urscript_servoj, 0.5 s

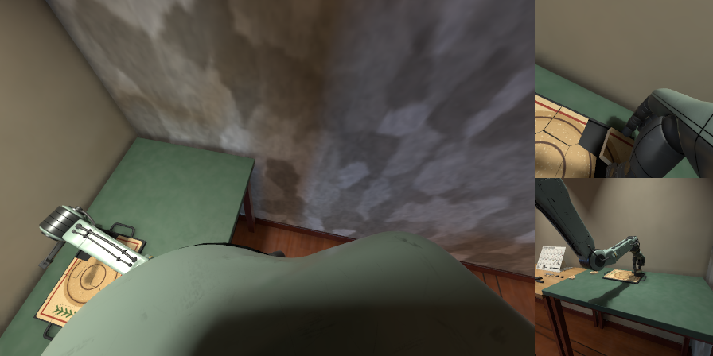R joints -24 22 84 0 -73 0, 651 281 60, -6 -3 -100, 91 42 -7, 31, tips 20 21 149, 19 88 150, 8 54 76, -14 52 68. Torso joints 744. Base. Camera 84 -42 849, 41 -33 -85, -62 -78 0
servoj([-0.4275, 0.3917, 1.4668, -0.0021, -1.2789, -0.0047])
rq_move(187)
set_thumb([0.020, 0.021, 0.149])
set_index([0.019, 0.088, 0.150])
set_middle([0.008, 0.054, 0.076])
set_ring([-0.014, 0.052, 0.068])
set_torso([0.744])
set_base([0.000, 0.000, 0.0000])

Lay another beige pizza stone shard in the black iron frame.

servoj([-0.4670, 0.4302, 1.3755, 0.0442, -1.2312, -0.0691])
rq_move(221)
set_thumb([0.020, 0.033, 0.147])
set_index([0.020, 0.077, 0.148])
set_middle([0.008, 0.053, 0.076])
set_ring([-0.014, 0.051, 0.068])
